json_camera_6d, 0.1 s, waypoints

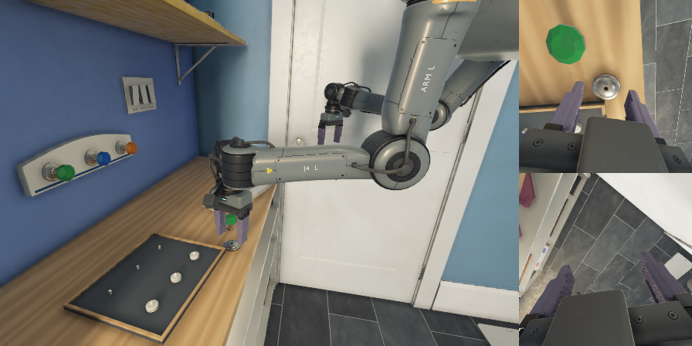R 310 -142 1094, -2 94 35, 83 -18 53, 94. L -71 154 630, -2 94 35, 84 21 -51, 59. Base. Camera 405, 2 -94 -35
{"right": {"position": [0.310, -0.142, 1.094], "rotation": [-0.561, -0.300, 0.771, 0.827, -0.185, 0.531], "gripper": 0.094}, "left": {"position": [-0.071, 0.154, 0.630], "rotation": [0.547, -0.280, 0.789, 0.837, 0.209, -0.506], "gripper": 0.059}, "base": [0.000, 0.000, 0.000]}

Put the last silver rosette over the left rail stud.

{"right": {"position": [0.310, -0.143, 1.094], "rotation": [-0.561, -0.300, 0.771, 0.827, -0.185, 0.531], "gripper": 0.094}, "left": {"position": [-0.071, 0.176, 0.637], "rotation": [0.555, -0.282, 0.783, 0.832, 0.212, -0.513], "gripper": 0.059}, "base": [0.000, 0.000, 0.000]}
